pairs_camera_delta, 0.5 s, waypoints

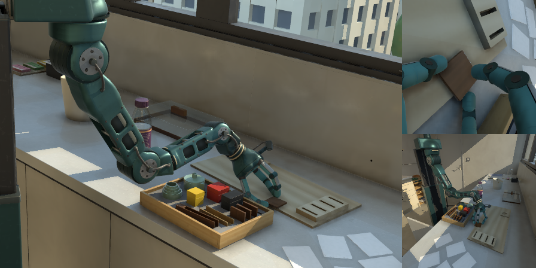R 207 174 1757, 63 75 -19, -26 -2 -97, 41, tips 0 -38 151, 11 6 152, -31 18 153. Base. Camera 1663, 7 -94 -35

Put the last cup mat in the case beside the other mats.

position x=+0 y=+2 z=+1 rotation rx=-0.2 ry=-0.2 rz=+0.3 grip=-18 thumb thumb_x=+0 thumb_y=+4 thumb_z=+3 index index_x=+0 index_y=+0 index_z=-1 middle middle_x=+10 middle_y=-6 middle_z=+0 | base forward=+0 left=+0 turn_left=+0.0
